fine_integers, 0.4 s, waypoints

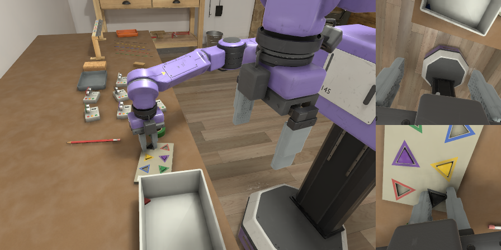R 678 -166 25, 0 0 -100, 100 7 0, 24. L 562 168 299, 0 0 -100, 0 -100 0, 94. Camera 763 374 520, -29 -74 -61, -94 35 2
67822,-16574,2507,-21398,-22996,-31,2400,56242,16832,29949,31416,0,-1,9400

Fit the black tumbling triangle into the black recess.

67647,-16607,5551,-21390,-22990,-25,2400,56246,16849,29945,31414,-2,5,9400
